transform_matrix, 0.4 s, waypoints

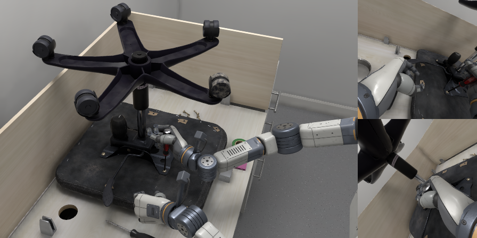R 715 -76 211, 97 24 0, 24 -97 0, 0, tips 19 64 107, 22 45 66, 6 40 66, -10 34 64, -22 33 64. L 638 79 137, 28 -77 -57, -94 -35 0, 15, tips 15 -26 125, 15 -68 125, 7 -43 74, -10 -40 66, -21 -39 59. Camera 344 779 1033, 23 -74 -63, -95 -32 3
right matrix: 0.002 0.241 0.971 0.715 0.002 -0.971 0.241 -0.076 1.000 0.001 -0.003 0.211; gripper: 0.000; thumb: 0.019 0.064 0.107; index: 0.022 0.045 0.066; middle: 0.006 0.040 0.066; ring: -0.010 0.034 0.064; little: -0.022 0.033 0.064
left matrix: 0.196 -0.939 0.284 0.638 -0.540 -0.345 -0.768 0.079 0.819 -0.003 -0.574 0.137; gripper: 0.015; thumb: 0.015 -0.026 0.125; index: 0.015 -0.068 0.125; middle: 0.007 -0.043 0.074; ring: -0.010 -0.040 0.066; little: -0.021 -0.039 0.059

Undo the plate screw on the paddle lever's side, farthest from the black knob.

right matrix: -0.017 0.643 0.765 0.702 -0.008 -0.766 0.643 -0.052 1.000 0.005 0.019 0.200; thumb: 0.018 0.078 0.097; index: 0.019 0.040 0.065; middle: 0.005 0.040 0.060; ring: -0.009 0.038 0.062; little: -0.023 0.034 0.062
left matrix: 0.197 -0.938 0.284 0.640 -0.538 -0.345 -0.769 0.078 0.819 -0.001 -0.573 0.137; index: 0.015 -0.068 0.126
